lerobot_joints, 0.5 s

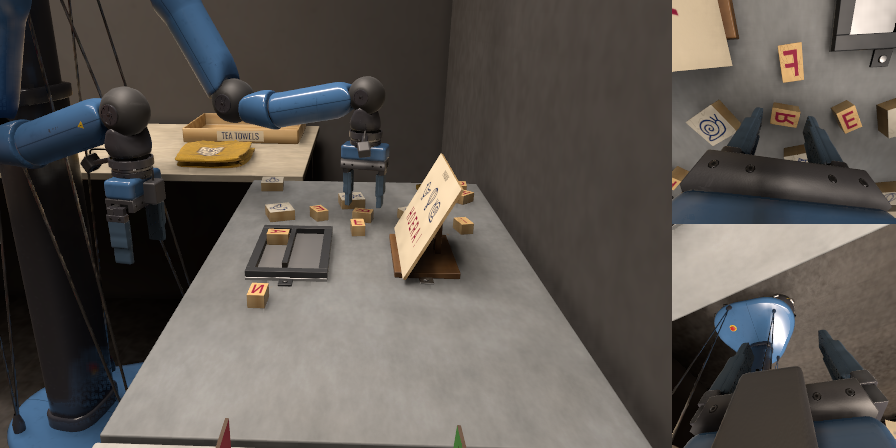R joints 8 -28 137 0 -109 -8, 255 -240 62, 0 0 -100, 0 -100 0, 94. L joints -10 24 78 0 -102 98, 573 124 49, 0 0 -100, -100 5 0, 58. Torso joints 692. Base. Camera 770 -1039 439, -20 91 -35, 98 22 1
{"right_j1.pos": 7.9, "right_j2.pos": -27.7, "right_j3.pos": 136.7, "right_j4.pos": 0.0, "right_j5.pos": -109.0, "right_j6.pos": -8.0, "right_grip.pos": 100, "left_j1.pos": -10.4, "left_j2.pos": 24.3, "left_j3.pos": 78.1, "left_j4.pos": 0.3, "left_j5.pos": -102.4, "left_j6.pos": 97.6, "left_grip.pos": 61, "t1.pos": 691.7, "forward.pos": 0.0, "left.pos": 0.0, "turn_left.pos": 0.0}

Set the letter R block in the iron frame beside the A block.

{"right_j1.pos": 7.9, "right_j2.pos": -27.7, "right_j3.pos": 136.7, "right_j4.pos": 0.0, "right_j5.pos": -109.0, "right_j6.pos": -8.0, "right_grip.pos": 100, "left_j1.pos": -10.2, "left_j2.pos": 23.5, "left_j3.pos": 75.6, "left_j4.pos": 0.3, "left_j5.pos": -99.1, "left_j6.pos": 97.3, "left_grip.pos": 61, "t1.pos": 691.7, "forward.pos": 0.0, "left.pos": -0.1, "turn_left.pos": 0.0}
